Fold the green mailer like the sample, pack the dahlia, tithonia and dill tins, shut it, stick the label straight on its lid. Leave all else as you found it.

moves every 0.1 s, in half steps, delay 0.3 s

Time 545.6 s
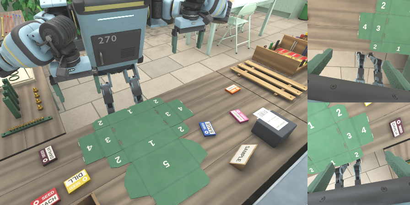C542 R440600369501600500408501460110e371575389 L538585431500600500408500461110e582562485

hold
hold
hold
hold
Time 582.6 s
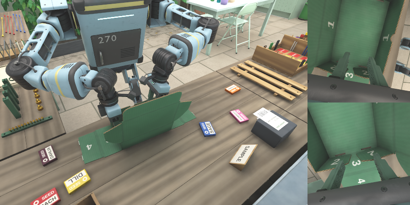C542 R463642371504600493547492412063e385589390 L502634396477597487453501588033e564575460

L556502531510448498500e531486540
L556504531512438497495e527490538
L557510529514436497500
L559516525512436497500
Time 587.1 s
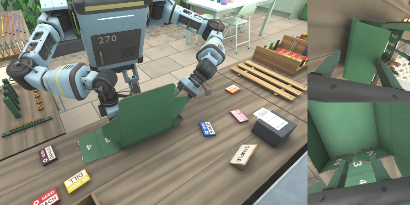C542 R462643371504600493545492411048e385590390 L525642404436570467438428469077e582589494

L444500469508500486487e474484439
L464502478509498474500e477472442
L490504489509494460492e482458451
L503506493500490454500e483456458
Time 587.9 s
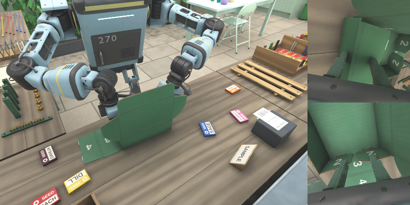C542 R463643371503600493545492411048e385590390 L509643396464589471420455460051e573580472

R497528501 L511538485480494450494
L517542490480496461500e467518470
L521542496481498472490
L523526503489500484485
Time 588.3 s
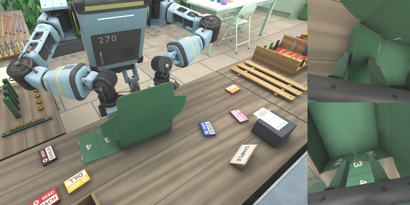C542 R462644371503600494545493411044e385590390 L511646394506591460412486455040e566576462

L519510506498500495481
L519508506
L517506505
L515504505
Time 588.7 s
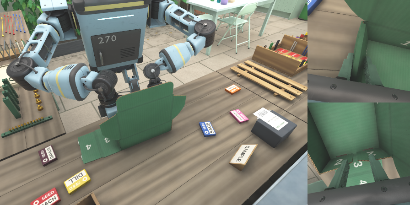C542 R462644371503600494545493411043e385590390 L513651393525582448411499455024e561579458

L514504502
L513502501
L511504500504500495496
L509510500
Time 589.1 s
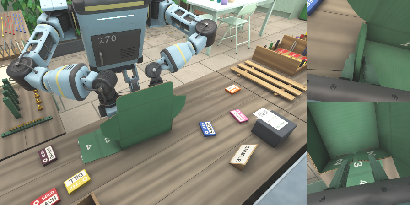C542 R462644371503600494545493411043e385590390 L514651393524581447411497455016e563579459

L507518499
L507530499
L506540501
L506544501
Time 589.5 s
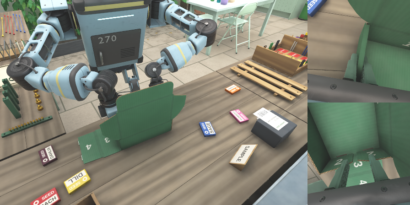C542 R462644371503600494545493411043e385590390 L515650394525582448411499455010e562579459

L506542501e496516500
L506534501e496510498
L508532501505500498519
L512532503512500483500
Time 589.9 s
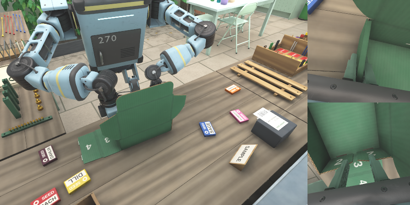C542 R462644371503600494545493411043e385590390 L515654394526581448411499455011e562582459

L518530503516500468500
L515532500511500474500
L510536498504498486500
hold
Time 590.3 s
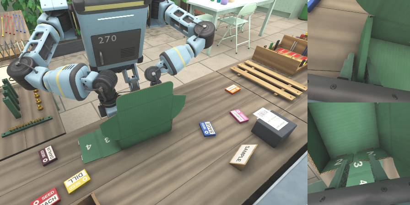C542 R462644371503600494545493411043e385590390 L515655394529582451411505455029e560581457

hold
L500526491487498510488
L494516489481496524477e527516527
L499510493484496517500e518508519
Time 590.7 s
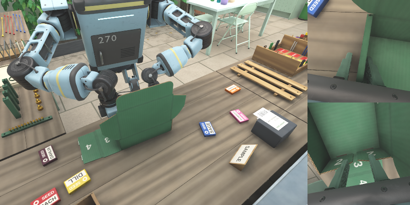C542 R462644371503600494545493411043e385591390 L516656395536583456411515456030e557580455

L506504496e504504506
L504500495
L504496495
L504494495494500498497
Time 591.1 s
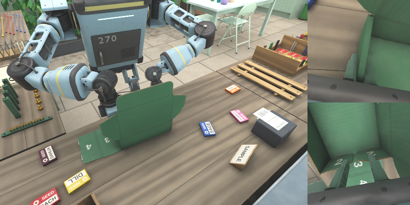C542 R462644371503600494545493411043e385591390 L515656394525584451411500455009e561581459

hold
L504502495
L504510495
L504516495
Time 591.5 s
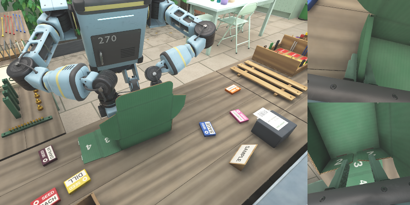C542 R462644371503600494545494411043e385590390 L515655394525584451411501455009e561580459

L504522495
L504528495
L504534495494500498507
hold
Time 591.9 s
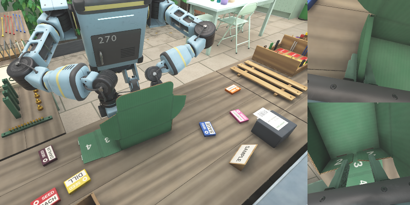C542 R462644371503600494545493411043e385590390 L515656394525584451411500455009e561581459

hold
hold
hold
hold
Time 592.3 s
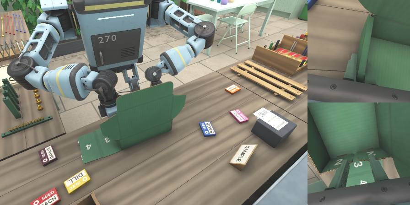C542 R462644371503600494545493411043e385590390 L515656394525583451411500454009e561582459

L510530498504500480521
L515528500511500465500e457504464
L512530498507502473500
L506534496
L504534495497498492500
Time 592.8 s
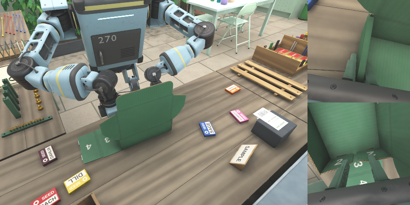C542 R462644371503600494545493411043e385590390 L515656394529583453411505454019e560581457

hold
hold
R488504502 L499522493487496510500
R479482504504500502497 L493512491481496524500
R471466501 L499510493484496517500
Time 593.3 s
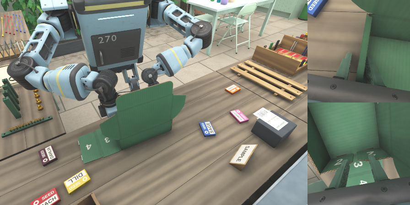C542 R462644371503600494545493411043e385590390 L516656395536583456411515457030e557580455

R465460496502500501489 L504510495489498504478
R454480491
R447494486500504500491
R445504485502528501500
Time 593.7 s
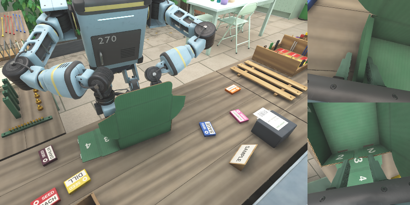C542 R457639372503600495545495411033e379588390 L515656394525583450411499455029e562582459

R447508481503554499490
R451514477503566499500e463502510 L504514500499498497497
R453518473503568499490e467500510
R456522470503570499500
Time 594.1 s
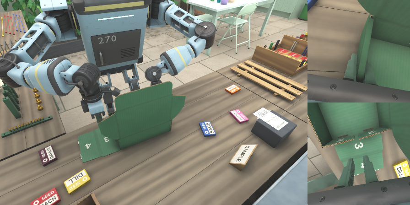C542 R447637370502600496537495407020e372587391 L515655393525582449411499455009e562582459

R458524466502570501500
R460526467502568501500
R460526467503568499500
R460528467503568499500
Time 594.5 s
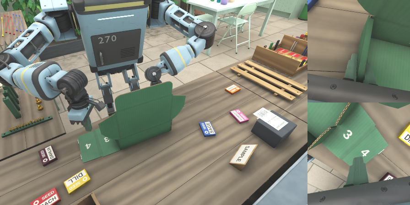C542 R437640364501600497486497401000e364588394 L515655393525582449411500455009e561582459

R462530468503568499500
R468538473503568499500
R476546479500562500500e497514507
R488554488500538500500e502516505
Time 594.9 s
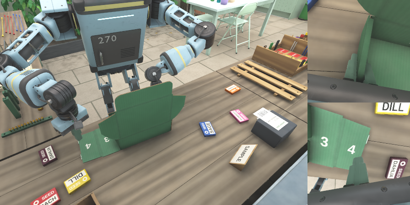C542 R426646356500600499433499425000e360591396 L515655393525582449411500455009e561582459

R497556497e505518504
R500550500
R501536498
R501520498
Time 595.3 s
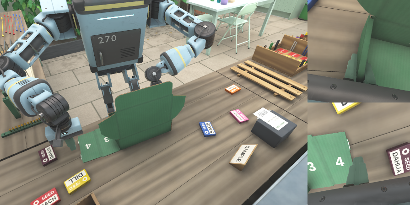C542 R422654352500600500411500454000e360594397 L515655393525582449411500455009e561581459

hold
L504514500
hold
R504514502500500500500
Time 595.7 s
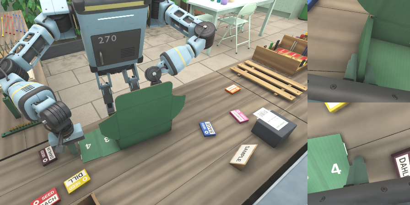C542 R422661352500600500411500454000e360596398 L515655393525582449411500455009e561582459

R511508509500504500500
R518504519500506500500
R518500519
R511498509
R504494502
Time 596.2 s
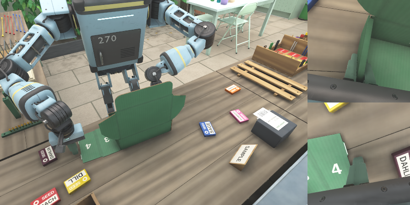C542 R422661353500600500410500456000e361596398 L515655393526582450411500455009e561582459

R506488502502500496500
R506482502510500482500
R507478503517500466500
R509476504522500453500
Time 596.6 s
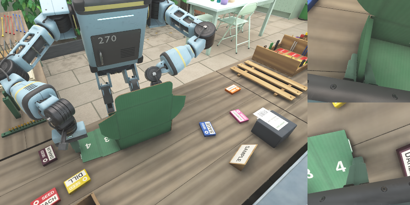C542 R424659355501600500410500457000e360596398 L515655393525582449411500455009e561582459

R513472506525498448500
R518470508526498446500
R526470511526500446515
R533466514525500448500
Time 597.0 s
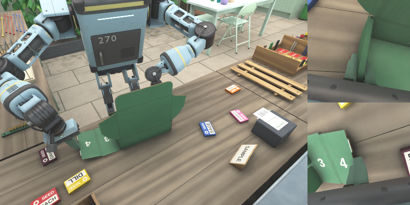C542 R425654356532594515415535460000e353597402 L515655393525582450411500455009e562582459

R539460517523498451531
R539464517515500470500
R540474517505500489526e503498497
R544488519500500500500
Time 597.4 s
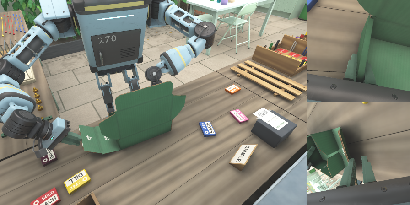C542 R430647358561574528433567468021e352600404 L515655394525582449411500455009e562582459

R548498521498500504521
R550506521498500506500
R550506521498500506510
R553506523498500506500
